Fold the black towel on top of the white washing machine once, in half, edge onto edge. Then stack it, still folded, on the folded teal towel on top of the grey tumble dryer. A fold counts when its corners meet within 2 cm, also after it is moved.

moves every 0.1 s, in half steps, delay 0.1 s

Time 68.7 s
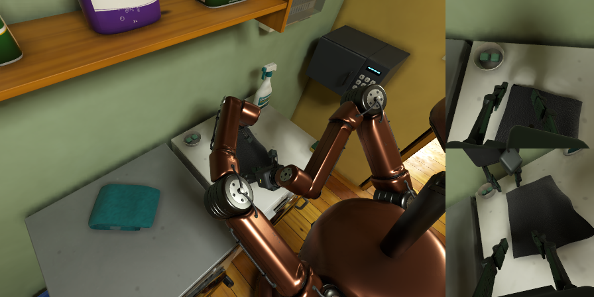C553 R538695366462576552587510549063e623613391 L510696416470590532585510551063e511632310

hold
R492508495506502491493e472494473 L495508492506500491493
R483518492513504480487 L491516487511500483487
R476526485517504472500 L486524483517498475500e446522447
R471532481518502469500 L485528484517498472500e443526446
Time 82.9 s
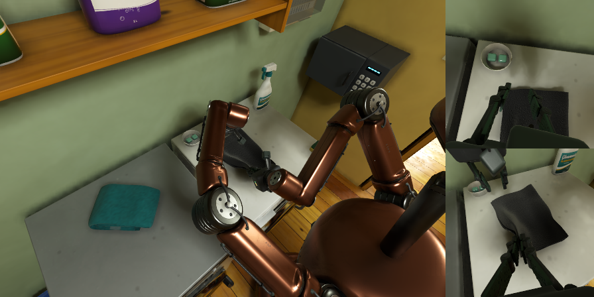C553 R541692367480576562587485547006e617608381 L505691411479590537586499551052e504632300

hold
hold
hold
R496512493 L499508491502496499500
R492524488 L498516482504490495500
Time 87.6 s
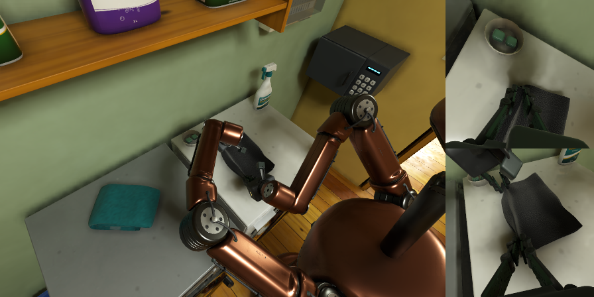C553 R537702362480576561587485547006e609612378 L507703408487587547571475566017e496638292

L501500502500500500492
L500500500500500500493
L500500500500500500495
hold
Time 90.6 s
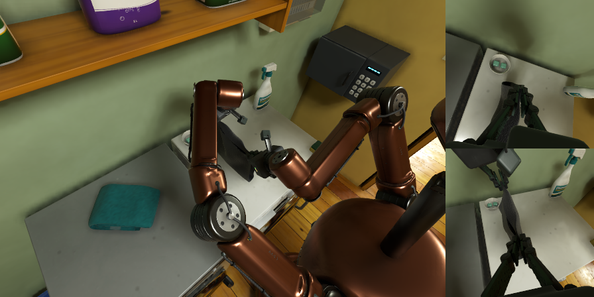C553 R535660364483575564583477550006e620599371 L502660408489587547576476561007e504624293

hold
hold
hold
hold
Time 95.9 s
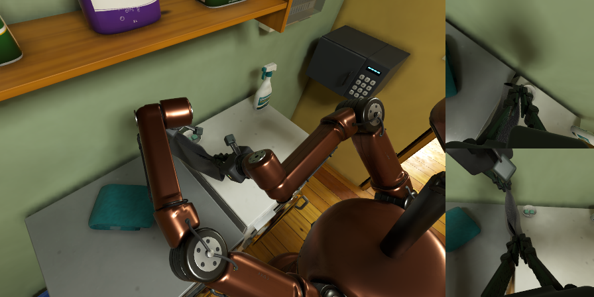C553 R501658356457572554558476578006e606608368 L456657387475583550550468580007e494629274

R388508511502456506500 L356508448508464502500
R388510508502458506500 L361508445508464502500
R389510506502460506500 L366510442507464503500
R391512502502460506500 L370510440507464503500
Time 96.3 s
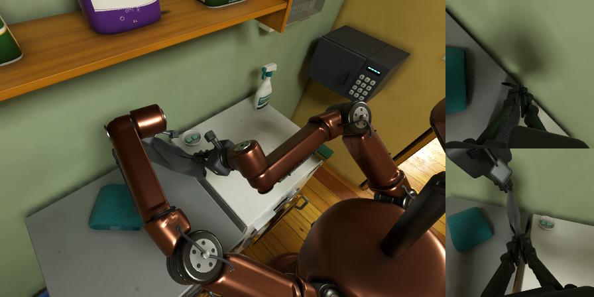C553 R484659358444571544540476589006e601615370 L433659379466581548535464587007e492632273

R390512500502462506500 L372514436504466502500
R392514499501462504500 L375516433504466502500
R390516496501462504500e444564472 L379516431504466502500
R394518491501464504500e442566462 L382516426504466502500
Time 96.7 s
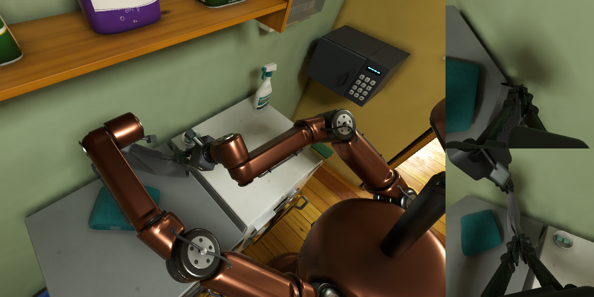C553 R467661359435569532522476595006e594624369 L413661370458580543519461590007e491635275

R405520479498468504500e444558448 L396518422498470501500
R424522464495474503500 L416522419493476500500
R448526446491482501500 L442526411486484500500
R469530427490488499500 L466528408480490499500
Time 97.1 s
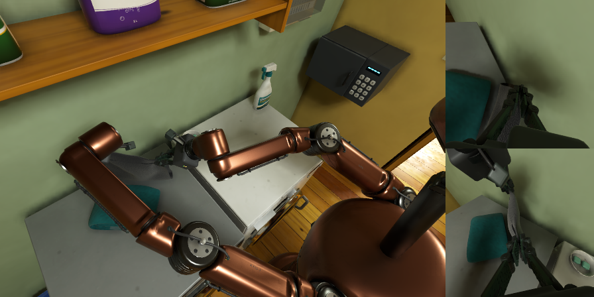C553 R452664356430569520505477597006e585633362 L396664359452580536505461592007e491639281

R486532416488494496500 L483530404476494496500
R493536409487496494500 L492534405475496495500
R498538413487498494500 L497538408475498495500
R500540419487498494500 L500540416475498495500
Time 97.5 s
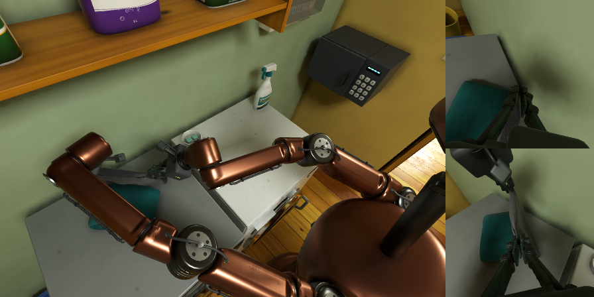C553 R448669347430570513500482598006e580638355 L392668346451583527501470595007e489640277

R502540422488500496500 L501542421475498495500
R504544426488500496500 L502542427477500494500
R504544430488500496500e491512479 L503544428477500494500
R503546431488500496500 L503544431480500494500
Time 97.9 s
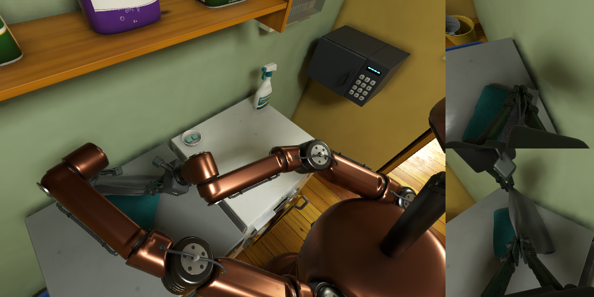C553 R447676333432573508500489599006e578641350 L391675332453587514499484599007e488640270

R503540438488500496500 L504540437480500494500
R502534448491500497500 L503534450483500497500
R501522466492500498500 L502522467
hold
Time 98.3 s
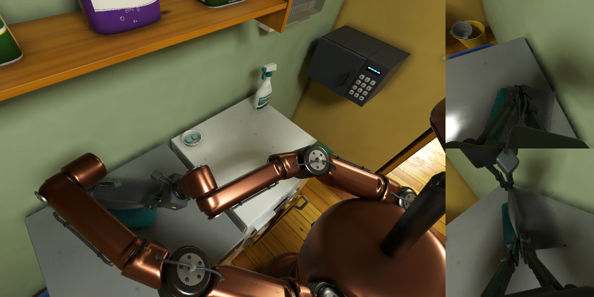C553 R447682323434575503500495600006e577643347 L391682322456590505499494600007e487641265

R503502493 L502502492496500498500
R503500498
hold
L503498501
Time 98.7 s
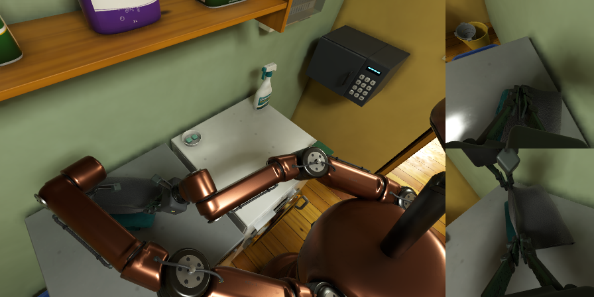C553 R447684321434575502500497600006e576644346 L391684320457590502499497600007e486641265

hold
hold
R504496499
hold
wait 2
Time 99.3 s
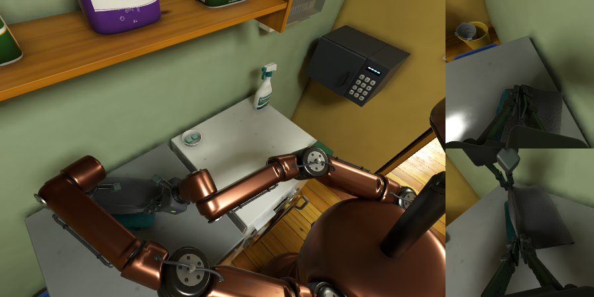C553 R447684321434575502500497600006e576643347 L391684320457590502499497600007e486641265

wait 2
R503498501497498499500 L501500502497500502500
R501500502493498500510 L501500502494502502504
R502500496490498499500 L501500497489502502500
R502500489487500499510 L502498489488500500512
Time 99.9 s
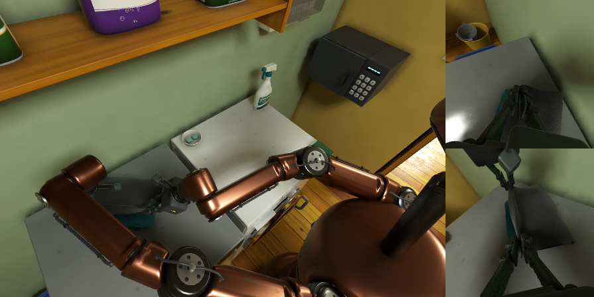C553 R448684321434575500499499600012e576644347 L391684320456590501499498600011e486641265

R502498482488500500500 L502498482488500500500
R502496477490500499515 L502496477488500500520
R502498477493500500500 L502498477
R499496477496500501527 L501498476496500501527
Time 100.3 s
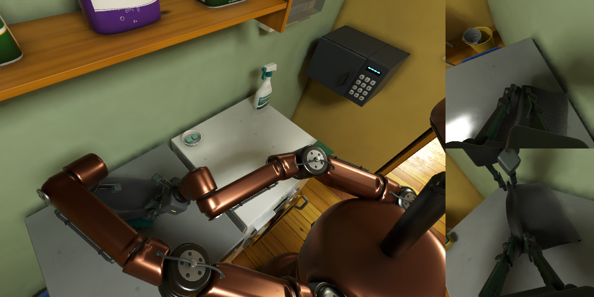C553 R448684318434575496499505600027e576644348 L391684318456590496499505600027e487641267

R499496477 L501496476
R498492475500500500526 L500492474500500500526
R500484481503500501500 L501484483503500501500
R502478489504500499500 L501478490504500499500
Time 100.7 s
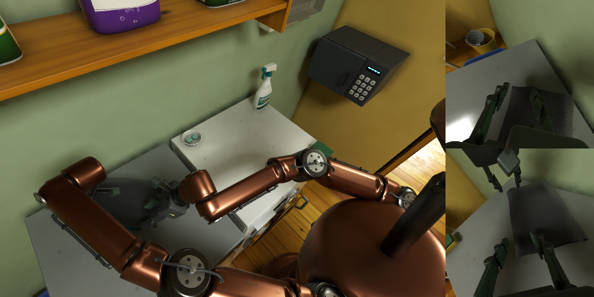C553 R447684315434575495499506600062e576645346 L391683314456590495499506600062e487640264

R502478496506500501500 L502478496
L502484499504500499500
L503492501
hold
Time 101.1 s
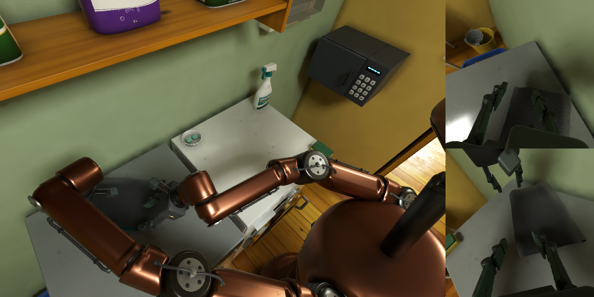C553 R447681314434575497499504600065e576644343 L391681313456590497499503600065e487639263

hold
hold
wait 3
L503496501
hold
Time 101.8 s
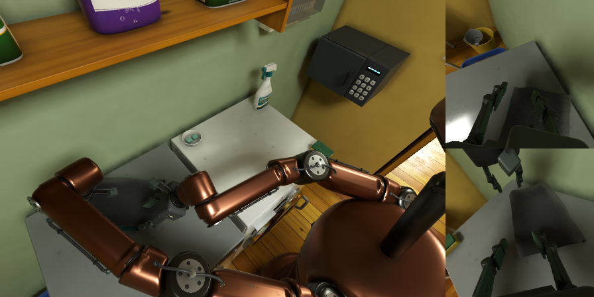C553 R447681314434575497499503600065e576644342 L391681313456590497499503600065e487639262

hold
R509496503502500506500
R522500505502500511500e521470561 Le500500500
R542504509504502521500
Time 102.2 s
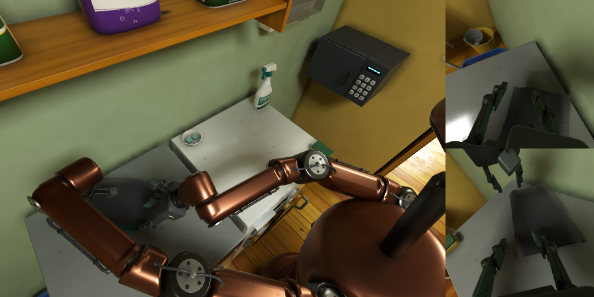C553 R447681314433575497499503600065e576643343 L391681313456590497499503600065e487639262

R557512510504502528500
R570526512504502536500
R573540509502502539500
R571554506500504540500
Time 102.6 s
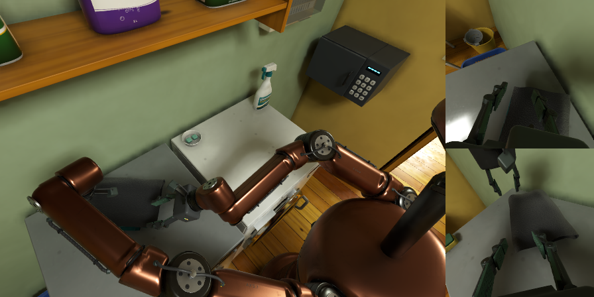C553 R455682316423563501501499600065e582636359 L391680313456590497499503600065e487639262

R566558502497504540500
R555550500499504534500
R540538500497504528500
R526522500499502520500e503540529
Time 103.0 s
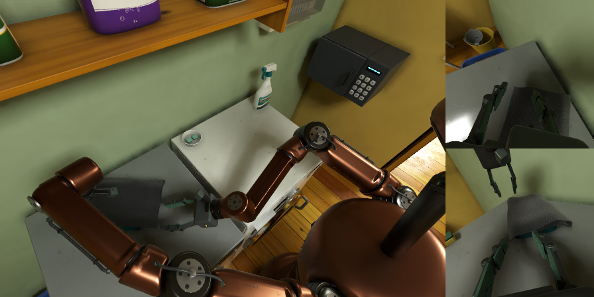C553 R465691317412547503503499600065e587643374 L391681313456590497499503600065e487639262

Re500524514
hold
hold
hold
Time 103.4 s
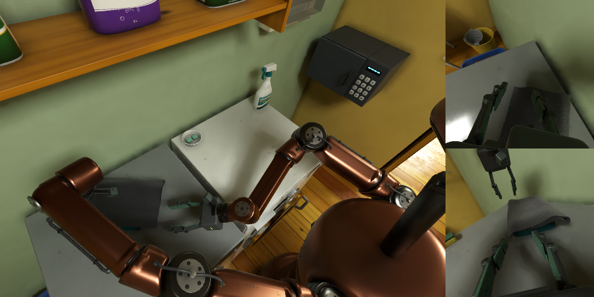C553 R467693317409541504504500600065e587648378 L391681313456590497499503600065e487639262

hold
R501500502506498498500 L502500496503500501500
R499500503512494500497 L503500493506498501495
R497498507524490501500 L505500485508498502500
R497498509532486501495 L506500480514498503492e501490440
R496498512540484503500 L507500471518498502500
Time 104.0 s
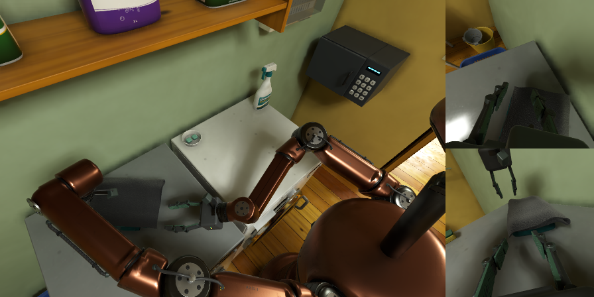C553 R467693317409541504502495600062e587647378 L391681312456590499499501600060e487639260

R496498512544482502500 L510502467523496502494
R496498512546480501500e506464487 L511504462525496502500
R495500515546480501496e508462487 L513504461527496504493
R495500515546480501500e506462484 L511504459528496503500
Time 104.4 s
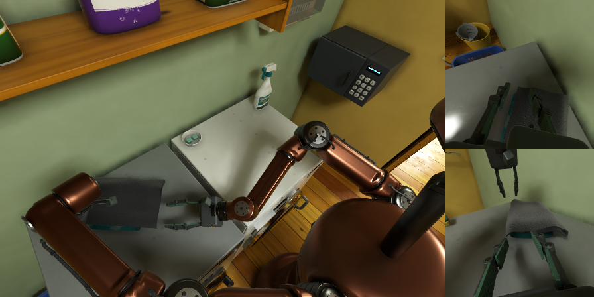C553 R466693319408539504493473596060e588643376 L392681308454589507497491600051e487638247

R495498515547480503497e506464484 L513504461528496503492
R497498514547480503500 L514506462528496503500
R497500514546480501500 L513508465528496503493
R495500515546480501500 L512512468528496503500
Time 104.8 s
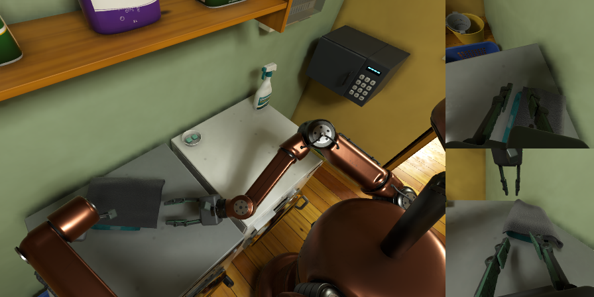C553 R465693321407537504484450585054e589637374 L394682302452586519495476597039e489640232

R495498515546480501496 L512512471528494503494
R497498514547480503500 L511514473528494503500
R497498514547480503497 L510516479528494503493
R495500515547480503500e503474479 L510518482529496505500
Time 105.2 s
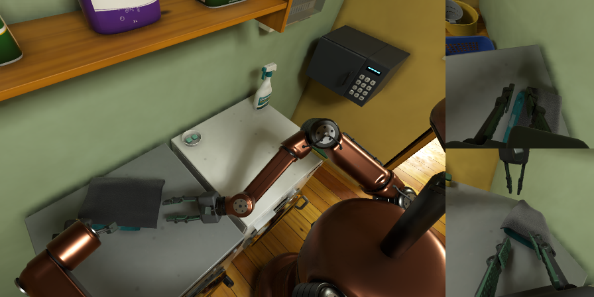C553 R464693323407536503476431568050e590634372 L395684297450581530493462592030e492643219

R494500513546480501500e503474479 L512518485529496505493
R494500513546482501500e505472478 L510520486529496505500
R495498510546480501496e504476481 L511520488528496503494
R495500510546480501500 L511522491528496503500
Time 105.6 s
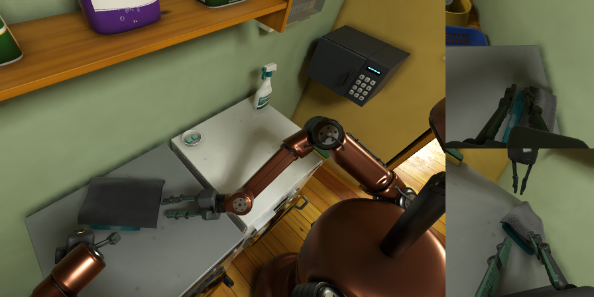C553 R463693325406534502470417546047e590630369 L397687295447575540492448585019e495646209

R495500510546480501497 L512526492528496503494
R494500509547480503500 L510526493528496503500
R492500510544482502500 L510528493528496503496
R489498509540484503500 L511524495529496505500
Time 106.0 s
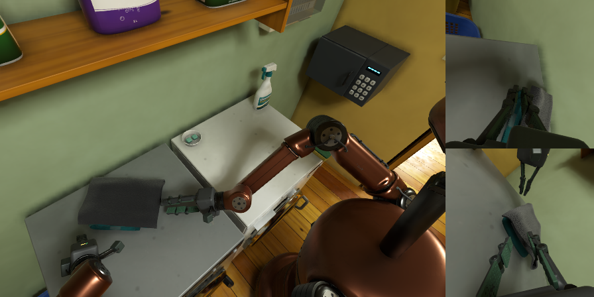C553 R462693327406534500467408521041e590627367 L398691293445567549491436577009e499649202

R485500510530488502500 L511526495527496504494
R472500509520492501500 L511520495524496504500
R459502507 L508518495521496503500
R448502505 L507514496517498503500
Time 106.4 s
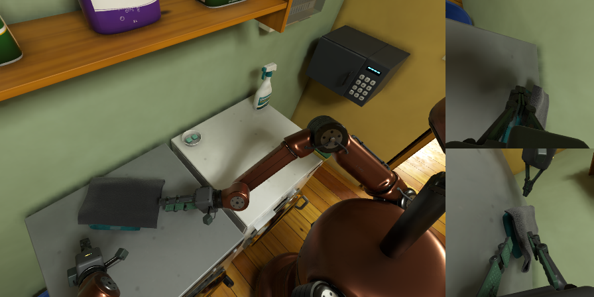C553 R460693328405533499467405501041e590627365 L399695293443559557490426566000e502651197

R449502502 L504512495513498501500
R464500500
R481500500
hold
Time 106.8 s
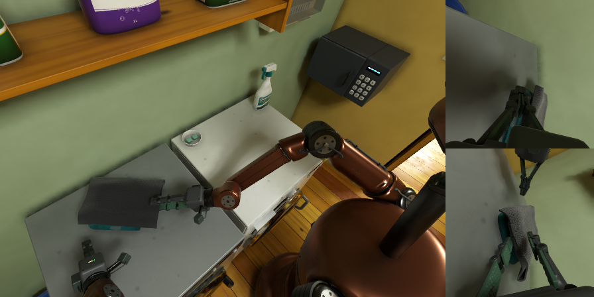C553 R452694329406533499467406499041e586631362 L400697292441554561490421560000e504651194

hold
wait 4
R498500501
hold
hold
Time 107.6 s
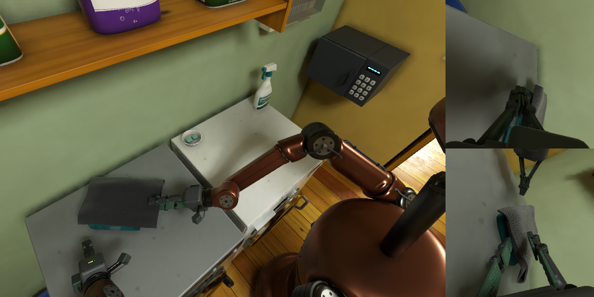C553 R451694329406533499467406500041e586632362 L400697292441553561490421560000e504651194

hold
hold
R502500499500500500485
R502500499500500500473
hold
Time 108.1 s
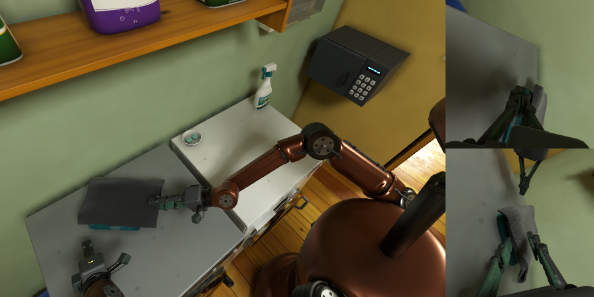C553 R451694329406533499467406500040e586632362 L400697292441553561490421560000e504651194

hold
hold
hold
hold
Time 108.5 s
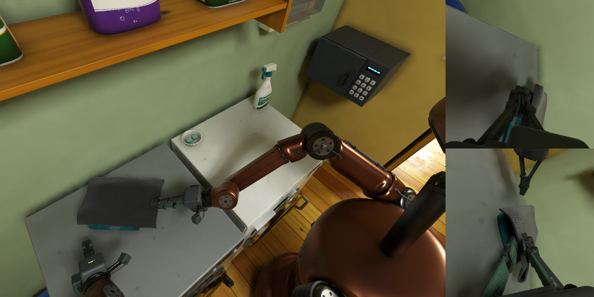C553 R451694329406533499467406500014e586632362 L400697292441553561490421560000e504651194

R500498500500500500493
R500498500500500500493
R498498501500500500493
R497500499500500500495
R497502499
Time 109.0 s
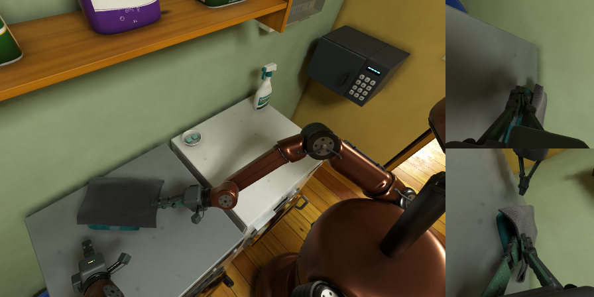C553 R451694329405532499468405500007e585632362 L400697292441553561490421560000e504651194

hold
R497502499
hold
R497500499497498499500
R498494504487498499500e504506517
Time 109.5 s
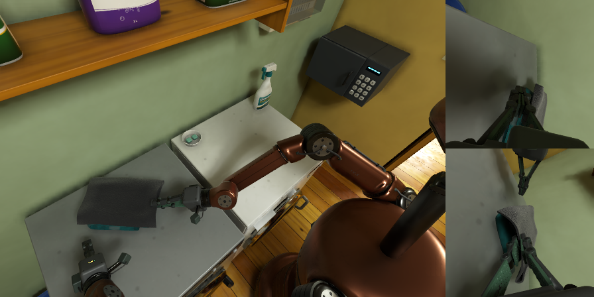C553 R450694329405532500468405500006e585633362 L400697292441553561490421560000e504651194

R497486507476498499500
R497478509463500498500
R496472512454500499500
R497468514450500500500
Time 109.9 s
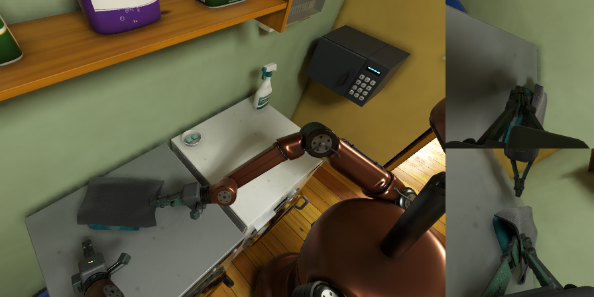C553 R450692329406533495467406511006e586634365 L400697292441553561490421560000e504651194

R497466514448500501500
R497462514448500501500
R497464514450500500500
R497466514452500500490
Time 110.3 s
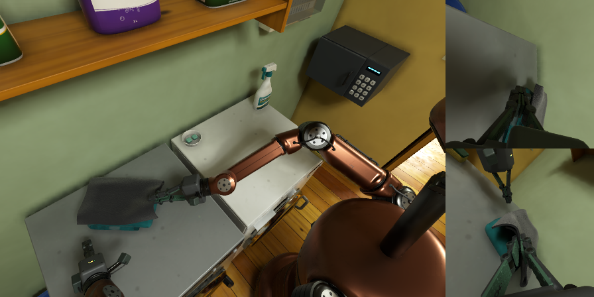C553 R449687331406530487467413536006e588641376 L400697292441553561490421560000e504651194

R497470514458500501500
R499478510469500501500
hold
hold
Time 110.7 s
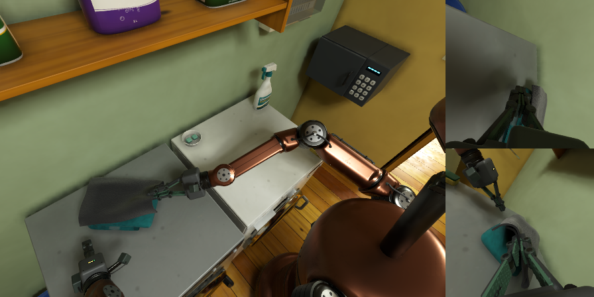C553 R448683333406527481467422553005e590649383 L400697292441553561490421560000e504651194

hold
hold
R500500500
hold
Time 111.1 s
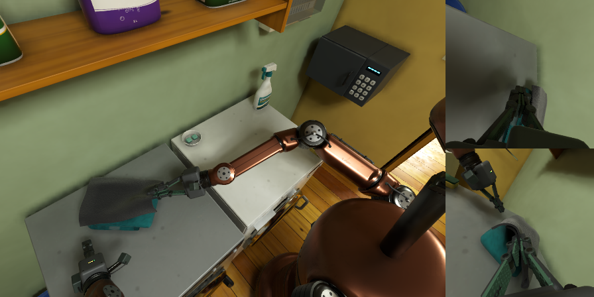C553 R448682333406527480467423555005e590650384 L400697292441553561490421560000e504651194

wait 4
R503498498
hold
hold
hold
